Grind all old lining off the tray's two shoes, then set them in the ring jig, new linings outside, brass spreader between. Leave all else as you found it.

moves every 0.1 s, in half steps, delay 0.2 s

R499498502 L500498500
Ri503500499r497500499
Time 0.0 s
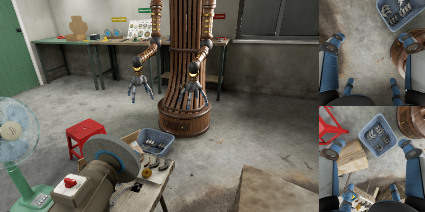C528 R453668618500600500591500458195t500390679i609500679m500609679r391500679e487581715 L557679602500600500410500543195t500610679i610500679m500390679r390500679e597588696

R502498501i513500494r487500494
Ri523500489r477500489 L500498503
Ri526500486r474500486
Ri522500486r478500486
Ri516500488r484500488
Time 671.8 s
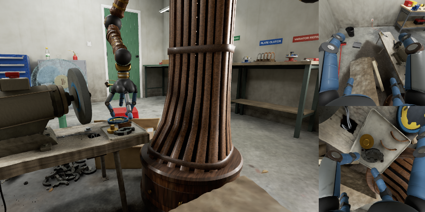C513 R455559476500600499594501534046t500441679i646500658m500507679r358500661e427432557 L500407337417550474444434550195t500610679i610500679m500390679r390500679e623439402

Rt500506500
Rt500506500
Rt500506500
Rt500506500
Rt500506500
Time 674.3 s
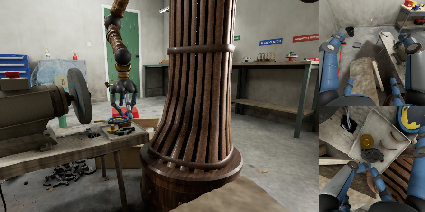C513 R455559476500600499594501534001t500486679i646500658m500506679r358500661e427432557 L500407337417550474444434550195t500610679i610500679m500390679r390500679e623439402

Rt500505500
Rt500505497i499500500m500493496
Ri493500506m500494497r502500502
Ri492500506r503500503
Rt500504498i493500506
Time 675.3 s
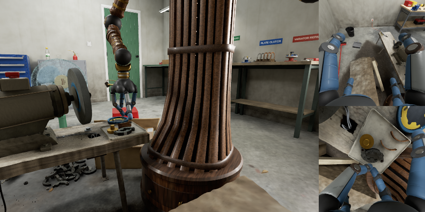C513 R455559476500600499594501534000t500490679i634500667m500506679r362500665e427432557 L500407337417550474444434550195t500610679i610500679m500390679r390500679e623439402

Rr499500499
hold
hold
hold
hold
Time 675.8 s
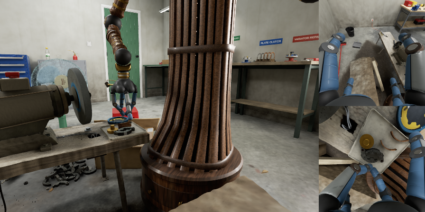C513 R455559476500600499594501534000t500490679i632500668m500506678r365500667e427432557 L500407337417550474444434550195t500610679i610500679m500390679r390500679e623439402

Rm500496498
Rt500502499
hold
hold
Rt500502498
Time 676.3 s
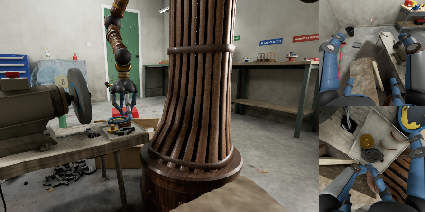C513 R455559476500600499594501534000t500490679i632500668m500506679r366500667e427432557 L500407337417550474444434550195t500610679i610500679m500390679r390500679e623439402

hold
Rm500497498
Rm500497498
hold
hold
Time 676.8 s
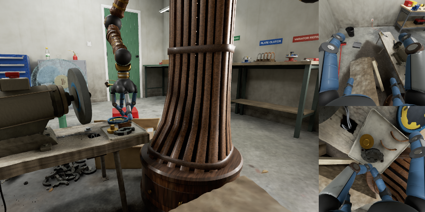C513 R455559476500600499594501534000t500490678i632500668m500506678r366500667e427432557 L500407337417550474444434550195t500610679i610500679m500390679r390500679e623439402

hold
hold
hold
hold
hold
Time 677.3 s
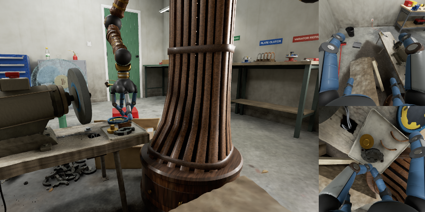C513 R455559476500600499594501534000t500490678i632500668m500506678r366500667e427432557 L500407337417550474444434550195t500610679i610500679m500390679r390500679e623439402

hold
hold
hold
Rt500502499
hold
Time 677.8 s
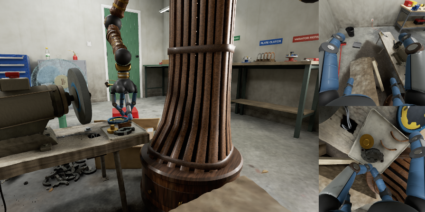C513 R455559476500600499594501534000t500490678i632500668m500506678r366500667e427432557 L500407337417550474444434550195t500610679i610500679m500390679r390500679e623439402

hold
hold
hold
hold
hold
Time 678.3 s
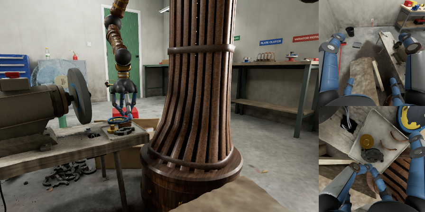C513 R455559476500600499594501534000t500489678i632500668m500506678r366500667e427432557 L500407337417550474444434550195t500610679i610500679m500390679r390500679e623439402

hold
hold
hold
hold
hold
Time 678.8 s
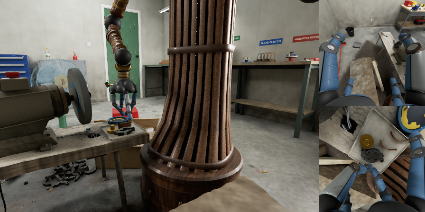C513 R455559476500600499594501534000t500489678i632500668m500506678r366500667e427432557 L500407337417550474444434550195t500610679i610500679m500390679r390500679e623439402

hold
hold
hold
hold
hold
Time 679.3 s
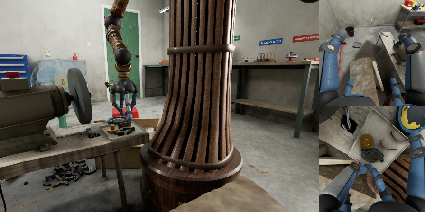C513 R455559476500600499594501534000t500489678i632500668m500506678r366500667e427432557 L500407337417550474444434550195t500610679i610500679m500390679r390500679e623439402

hold
hold
hold
hold
hold
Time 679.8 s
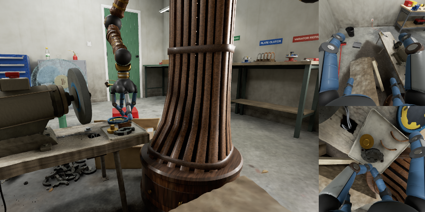C513 R455559476500600499594501534000t500489678i632500668m500506678r366500667e427432557 L500407337417550474444434550195t500610679i610500679m500390679r390500679e623439402

hold
hold
hold
hold
hold
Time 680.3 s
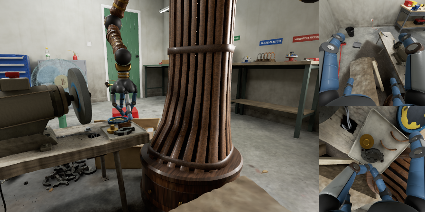C513 R455559476500600499594501534000t500489678i632500668m500506678r366500667e427432557 L500407337417550474444434550195t500610679i610500679m500390679r390500679e623439402

hold
hold
hold
hold
hold
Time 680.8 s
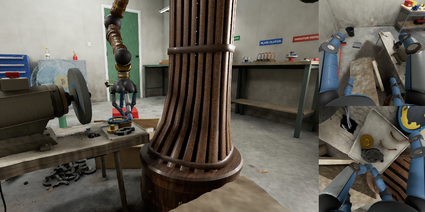C513 R455559476500600499594501534000t500489678i632500668m500506678r366500667e427432557 L500407337417550474444434550195t500610679i610500679m500390679r390500679e623439402

hold
hold
hold
hold
hold
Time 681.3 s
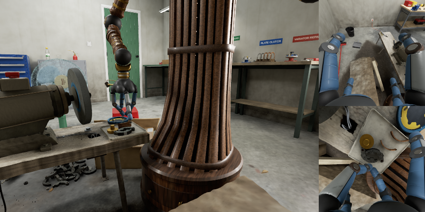C513 R455559476500600499594501534000t500489678i632500668m500506678r366500667e427432557 L500407337417550474444434550195t500610679i610500679m500390679r390500679e623439402

hold
hold
hold
hold
Rm500498498
